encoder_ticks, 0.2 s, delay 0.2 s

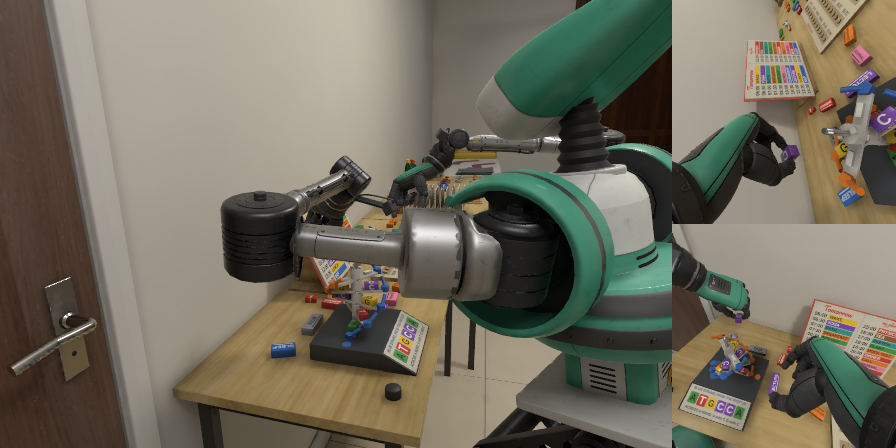R joints 125 65 -105 111 -66 51 -156, 497 -131 270, -19 40 -90, 90 44 0, 25, tips 15 19 124, 15 74 125, 7 43 74, -10 40 66, -21 39 60. L joints 106 46 -89 114 57 -70 24, 557 103 221, 31 33 -89, -75 66 -2, 5, tips 15 -32 124, 16 -60 126, 7 -44 64, -10 -42 56, -22 -41 51. Torso joints 213. Base. Camera -171 680 519, 73 -64 -25, -66 -75 -4
3470,2792,858,3306,1294,2633,269,25,15,19,124,15,74,125,7,43,74,-10,40,66,-21,39,60,3254,2570,1039,3347,2694,1246,2320,5,15,-32,124,16,-60,126,7,-44,64,-10,-42,56,-22,-41,51,213,0,0,2048

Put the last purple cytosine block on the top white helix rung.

3469,2792,857,3306,1294,2632,269,25,15,19,124,15,74,125,7,43,74,-10,41,66,-21,39,60,3349,2360,1090,3311,2753,946,2592,0,16,-44,121,18,-49,122,7,-45,63,-10,-42,56,-21,-41,51,213,0,0,2048
